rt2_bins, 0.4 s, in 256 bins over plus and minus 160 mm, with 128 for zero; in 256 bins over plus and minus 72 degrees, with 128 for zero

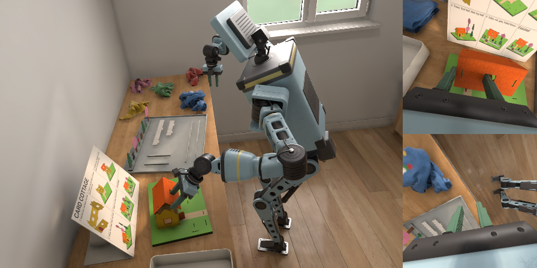R 429 -229 215, 0 0 -100, -100 -1 0, 31. L 352 647 147, 61 31 -73, 45 -89 0, 60. Base. Camera -99 1396 1036, 30 -77 -57, -95 -30 -10

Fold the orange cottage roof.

0 128 128 128 128 128 128 184 129 129 126 126 132 129 140 128 128 128
